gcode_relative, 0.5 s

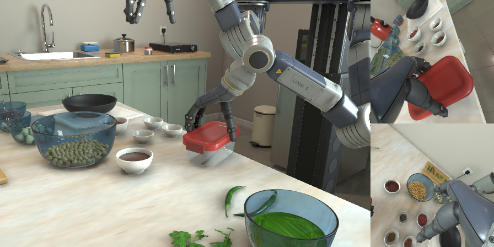R 538 -136 341, 0 0 -100, 100 0 0, 96, tips 15 -12 123, 21 106 124, 4 106 125, -13 107 122, -28 104 102. L 476 40 67, 0 2 -100, -30 95 2, 93, tips 16 10 124, 21 -98 125, 4 -99 125, -13 -99 121, -28 -93 108. Camera 1045 630 350, -60 -74 -30, -78 62 3

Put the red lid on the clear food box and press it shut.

T1 G91 G1 X-0.4 Y0.1 Z0.2
T2 G91 G1 X-0.9 Y-0.2 Z-10.7 A0.7 B-0.6 C0.0 S78.3
T2 M100 (thumb) -1.6 0.4 -0.7
